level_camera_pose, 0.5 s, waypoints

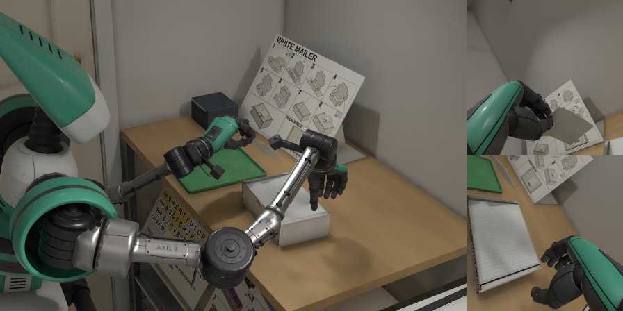R 218 887 1417, -1 100 0, 40 1 92, 45, tips 15 17 125, 21 77 126, 4 77 125, -13 78 122, -27 80 109. L 57 831 1614, 63 49 60, -35 87 -34, 0, tips 15 -41 124, 21 -53 125, 4 -52 125, -12 -49 121, -27 -50 109. Base. Camera 1834, 1 48 88, 100 -2 0
R555722604499600500540501592045t500500500i500500500m500500500r500500500l500500500 L514708654563549560465587466000t500500500i500500500m500500500r500500500l500500500 B500500500

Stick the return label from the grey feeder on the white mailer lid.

L527711626579527555478596485000t500494498i500504499m500504498l500499500
